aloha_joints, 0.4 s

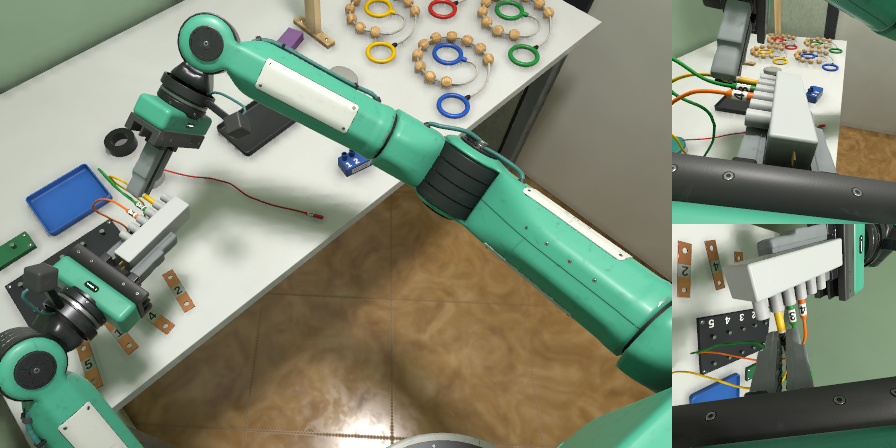R joints 79 1 -47 54 99 -87 22, 696 129 235, -21 77 -60, -36 51 78, 5. L joints 32 10 4 108 77 -82 134, 634 142 204, 41 -90 -13, -91 -38 -17, 25. Torso joints 463. Camera 228 124 781, 42 -28 -86, -57 -82 -1
[0.562, 0.178, 0.071, 1.890, 1.349, -1.425, 2.338, 0.22, 1.377, 0.013, -0.827, 0.939, 1.735, -1.517, 0.386, 0.05, 0.463]

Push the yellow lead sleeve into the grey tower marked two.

[0.562, 0.178, 0.071, 1.890, 1.349, -1.424, 2.338, 0.01, 1.367, 0.022, -0.826, 0.963, 1.736, -1.516, 0.398, 0.00, 0.463]
